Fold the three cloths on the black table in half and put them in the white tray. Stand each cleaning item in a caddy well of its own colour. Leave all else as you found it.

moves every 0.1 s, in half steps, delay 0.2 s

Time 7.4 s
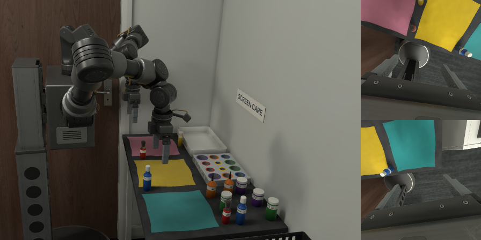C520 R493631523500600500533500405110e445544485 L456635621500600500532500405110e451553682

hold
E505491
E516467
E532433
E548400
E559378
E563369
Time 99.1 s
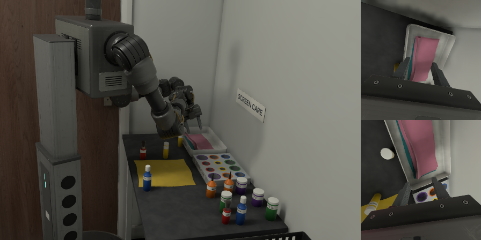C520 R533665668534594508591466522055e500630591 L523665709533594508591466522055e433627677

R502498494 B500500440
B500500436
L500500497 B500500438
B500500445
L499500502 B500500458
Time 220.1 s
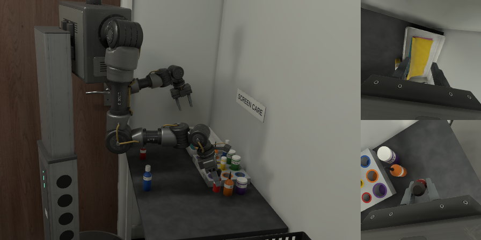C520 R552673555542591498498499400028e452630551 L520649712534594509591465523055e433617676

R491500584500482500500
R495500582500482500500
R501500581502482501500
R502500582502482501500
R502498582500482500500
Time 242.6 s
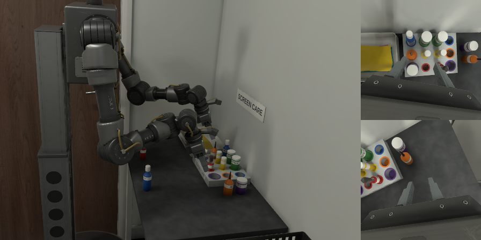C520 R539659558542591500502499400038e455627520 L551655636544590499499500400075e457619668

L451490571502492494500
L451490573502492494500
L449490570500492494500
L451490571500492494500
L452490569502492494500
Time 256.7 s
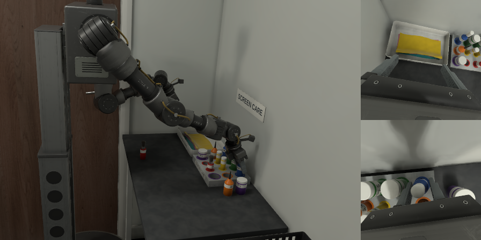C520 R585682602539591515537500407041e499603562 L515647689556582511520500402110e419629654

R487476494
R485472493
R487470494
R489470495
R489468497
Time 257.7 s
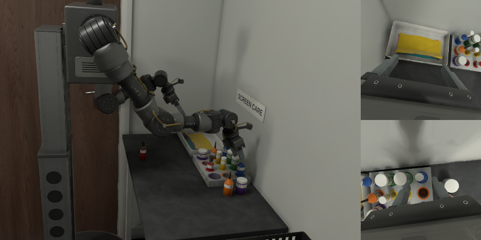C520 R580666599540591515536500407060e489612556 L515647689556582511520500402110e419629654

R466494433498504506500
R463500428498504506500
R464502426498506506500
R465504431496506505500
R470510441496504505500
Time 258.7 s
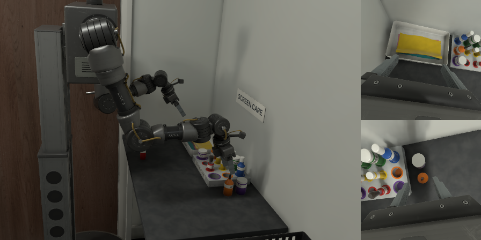C520 R564667570533594510530500405060e472623545 L515647689556582511520500402110e419629654

R500530500
R498520499
hold
hold
R500500500
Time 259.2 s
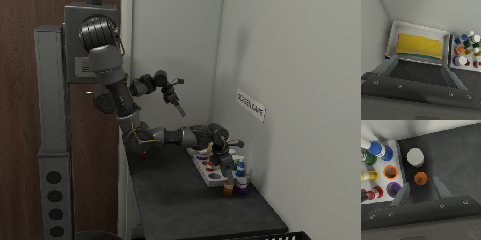C520 R564676570533594510530500405060e472623543 L515647689556582511520500402110e419629654

hold
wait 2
R502508501
R506518502
R508524502
R508528502
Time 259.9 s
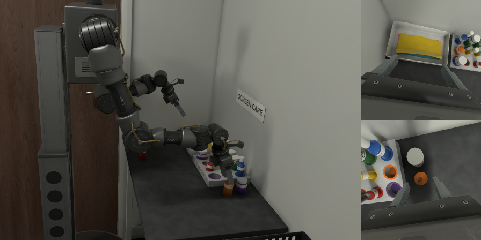C520 R564677570533594510530500405060e472623543 L515647689556582511520500402110e419629654

R510530503
R510530503
R508524502
R506516502
R502508501
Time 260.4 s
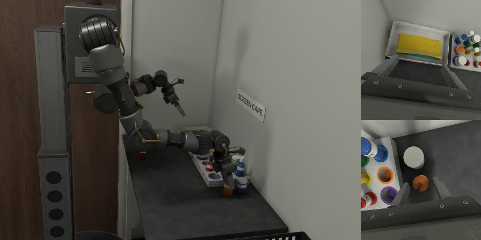C520 R567684571533594510530500405060e475622543 L515647689556582511520500402110e419629654

R500502500
hold
hold
R500500500500500500495
hold
hold
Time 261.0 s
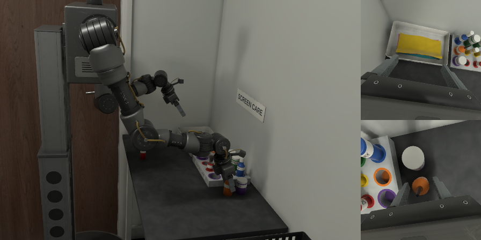C520 R568687571533594510530500405060e476621543 L515647689556582511520500402110e419629654

R500500500500500500495
hold
R500500500500500500495
hold
R500500500500500500495
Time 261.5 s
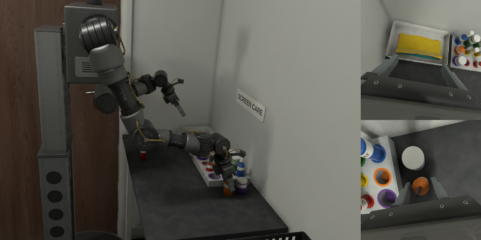C520 R568687571533594510530500405050e476621543 L515647689556582511520500402110e419629654

hold
R498500499500500500495
hold
R500500500500500500495
hold
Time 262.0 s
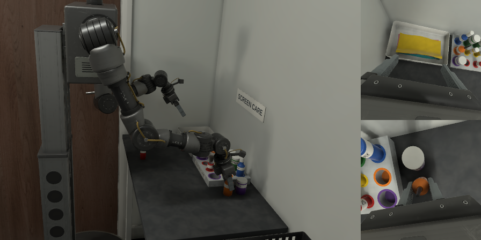C520 R568687571533594510530500405037e476621543 L515647689556582511520500402110e419629654

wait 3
R500490500
R500482500
R500474500
R499466502
R499458504
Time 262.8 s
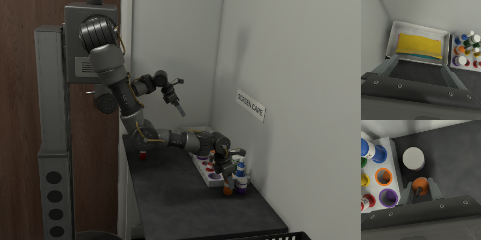C520 R568685571533594510530500405037e476621543 L515647689556582511520500402110e419629654

R501454509
R503458526
R505466545
R505480560500498500500
R505492566500496500500
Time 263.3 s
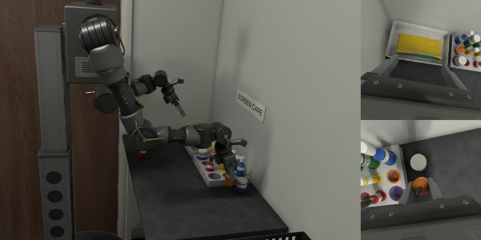C520 R568674573533594510530500405037e476622545 L515647689556582511520500402110e419629654

R507498567
R506500564500498500500
R504502556
R503506547500498500500
R501514532
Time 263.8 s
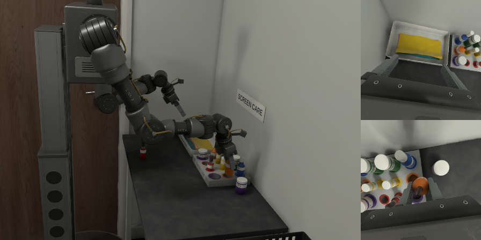C520 R570672590532594511532500405037e481618552 L515647689556582511520500402110e419629654

R502522515
R501522504
R500516500
R498510499
hold
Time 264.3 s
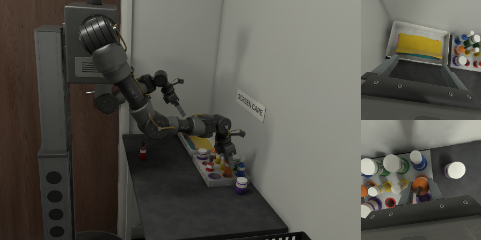C520 R570676598532594511533500406037e484615556 L515647689556582511520500402110e419629654

hold
hold
hold
R500502500
R500506500
R498508499
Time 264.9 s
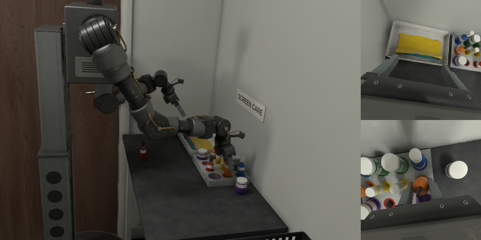C520 R570677598532594511533500406037e484615556 L515647689556582511520500402110e419629654

R498508499
R498508499
R500508500
R500510500
R500510500
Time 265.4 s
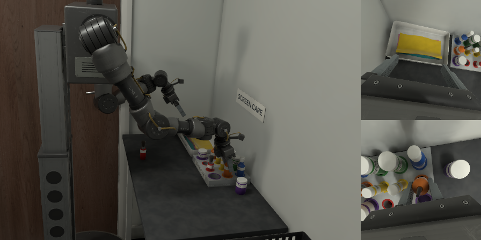C520 R570680598532594511533500406037e484615556 L515647689556582511520500402110e419629654

R500512500
R500514500
R500516500
R500514500
R500508500
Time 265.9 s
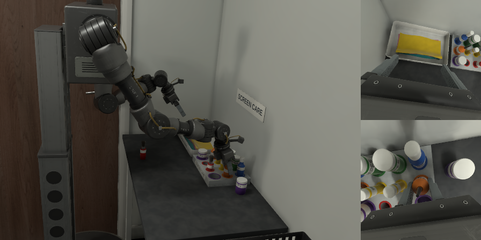C520 R570683598532594511533500406037e485615556 L515647689556582511520500402110e419629654

hold
hold
R500500500500500500510
hold
hold
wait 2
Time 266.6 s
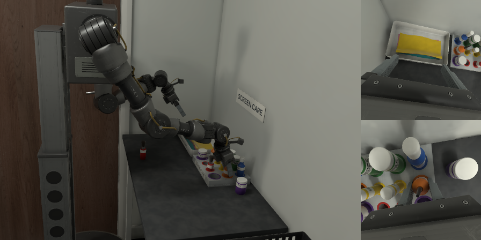C520 R570685598532594511533500406043e485615557 L515647689556582511520500402110e419629654

hold
R496492499
R494484498
R493478496
R491474495
R489470497
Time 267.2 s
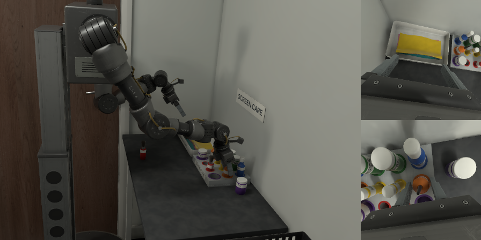C520 R569683598532594511533500406047e484615556 L515647689556582511520500402110e419629654

R490468497
R490470497
R492468498500500500520
R494462498
R495456496
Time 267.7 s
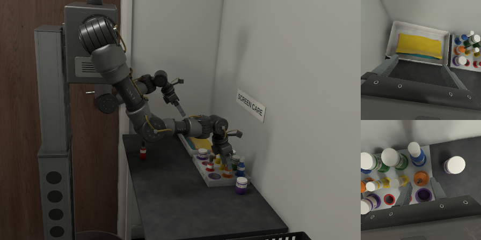C520 R567675597532594511533500406047e481618554 L515647689556582511520500402110e419629654

R500452487
R509452476
R520468460501502498500
R530486449501504498500
R535496440501506498500
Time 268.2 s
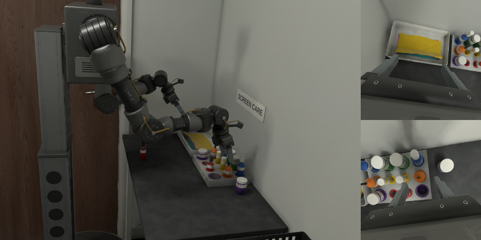C520 R567663594533594511533500406067e480619553 L515647689556582511520500402110e419629654

R535500440501506496500
R530512449
R523522459501502498500
R516536474
R508544488501502498500
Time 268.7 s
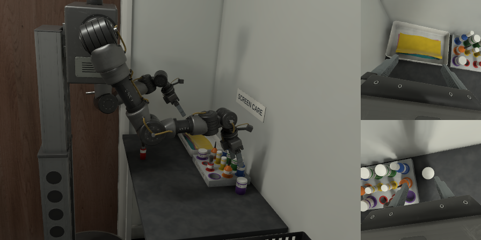C520 R575662579535593511529500404067e482618549 L515647689556582511520500402110e419629654

R502542494
R499536498
R500526500500500500500
R500518500
R500508500
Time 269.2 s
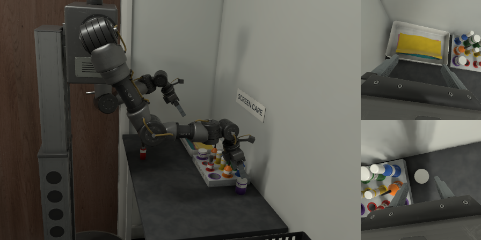C520 R577673575536593511528500404067e483618547 L515647689556582511520500402110e419629654

hold
hold
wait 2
R504506501
R508512500
R510516501
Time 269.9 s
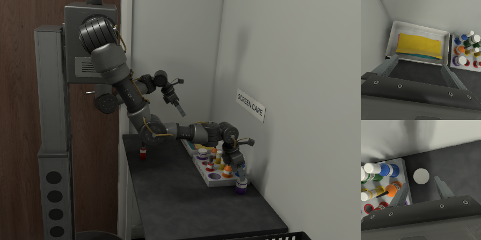C520 R577675575536593511528500404067e483618547 L515647689556582511520500402110e419629654

R513520500
R514522502
R514524502
R510524503
R510522503
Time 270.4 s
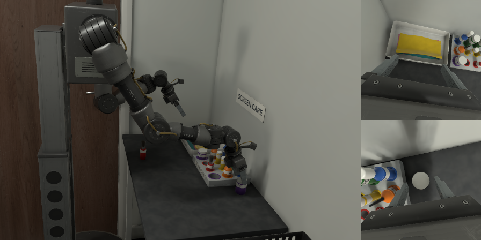C520 R580680575536593511528500404067e487615548 L515647689556582511520500402110e419629654

R506518502
R504512501
R502506501
hold
hold
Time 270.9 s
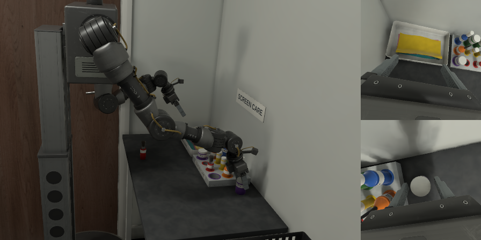C520 R582685576536593511528500404067e491612549 L515647689556582511520500402110e419629654

hold
R498500499500500500495
hold
R500500500
hold
R500500500500500500495
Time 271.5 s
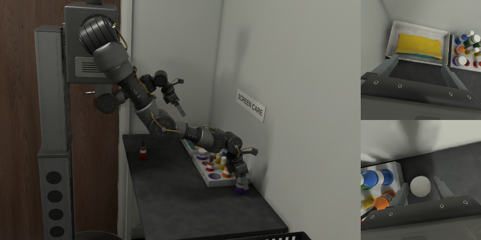C520 R582686576536593511528500404062e491612549 L515647689556582511520500402110e419629654

hold
R500500500500500500495
hold
R500500500500500500495
hold
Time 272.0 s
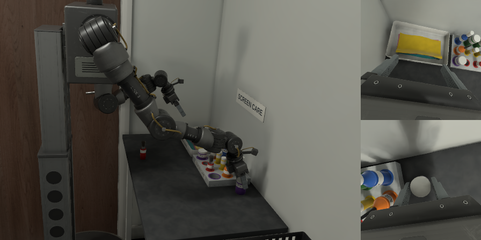C520 R582686576536593511528500404052e491612549 L515647689556582511520500402110e419629654

R500500500500500500495
hold
R500498500500500500495
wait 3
R500492500
R500484500
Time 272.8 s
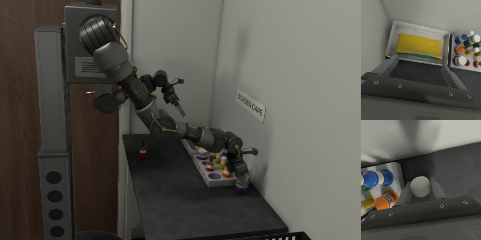C520 R582686576536593511528500404045e491612549 L515647689556582511520500402110e419629654

R500476500
R498470499
R496464501
R492460500
R479462502
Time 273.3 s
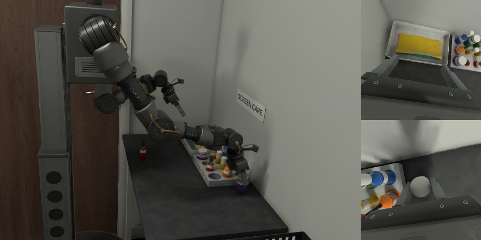C520 R582681576536593511528500404045e490613548 L515647689556582511520500402110e419629654

R462468501500498500500
R447480503500496500500
R441488503500496500500
R440494511
R442496520500496500500
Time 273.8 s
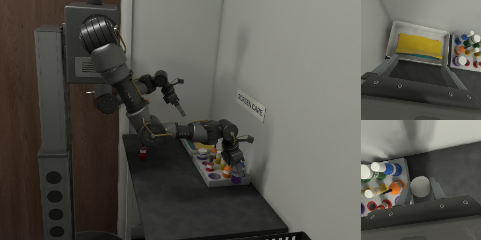C520 R574672576536593511530500404045e481619547 L515647689556582511520500402110e419629654

R448498532
R458498544499496502500
R468498549499496502500
R475500549500496500500
R480502544
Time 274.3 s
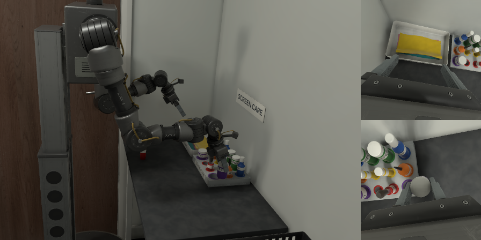C520 R560671583535593512532500405045e469624546 L515647689556582511520500402110e419629654

R485506537
R489514522502498501500
R495520511
R499520504
R499514502
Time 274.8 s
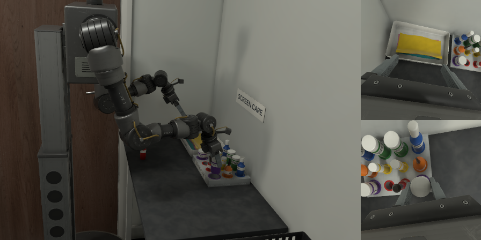C520 R555673594535593513535500406045e469624548 L515647689556582511520500402110e419629654

R500508500
hold
hold
hold
hold
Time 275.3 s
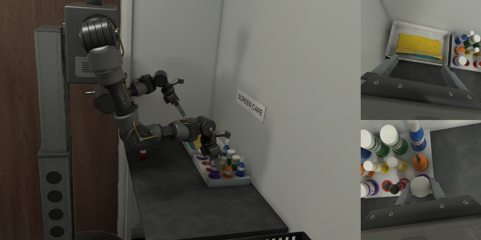C520 R555676594535593513535501406045e468624548 L515647689556582511520500402110e419629654

R499502498
R499506498
R499508498
R501506498
R500508500
R500510500
R500510500
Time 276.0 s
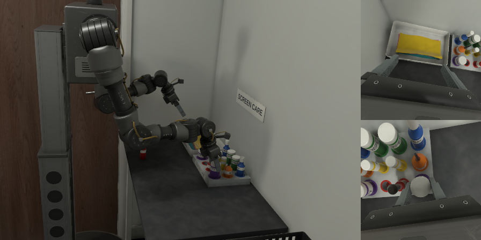C520 R555678594535593513535501406045e468624548 L515647689556582511520500402110e419629654

R500510500
R500512500
R500514500
R500516500
R498514499
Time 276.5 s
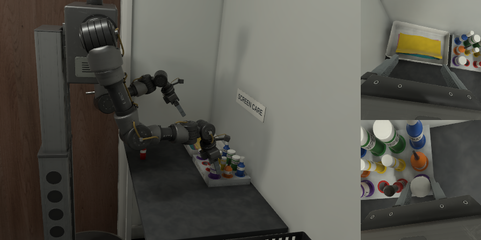C520 R555681594535593513535501406045e468624548 L515647689556582511520500402110e419629654

R498508499
hold
hold
R500500500498500499510
R500500500498500499509
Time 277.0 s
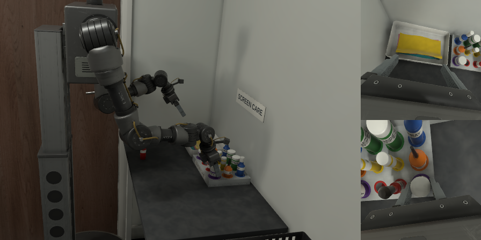C520 R555684594535593513535501406045e468624548 L515647689556582511520500402110e419629654

R500500500500500500500
hold
hold
hold
R496492499
R492482498
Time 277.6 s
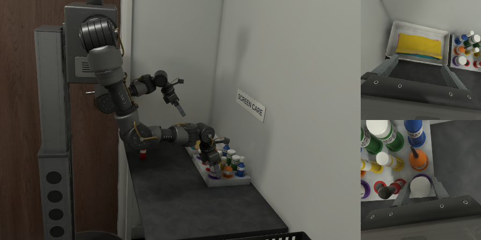C520 R555684594535593513535500406054e469624548 L515647689556582511520500402110e419629654

R491474495
R489470495
R489470495
R489468497
R492464498
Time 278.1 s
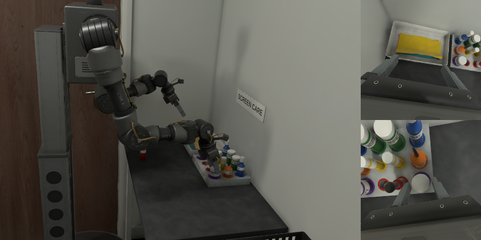C520 R553679593535593513535500406054e466625547 L515647689556582511520500402110e419629654

R492460498500500500497
R485454502500498500500
R475452507500494500500
R458468521500488500500
R440486532500484500500
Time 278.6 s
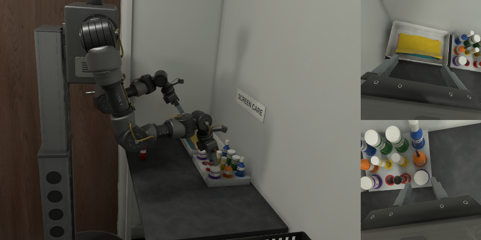C520 R550668593535593513535500406051e464626546 L515647689556582511520500402110e419629654

R430496539501480498500
R425500540502478499500
R423500541502478501500
R422500543500478500500
R425500542501478498500
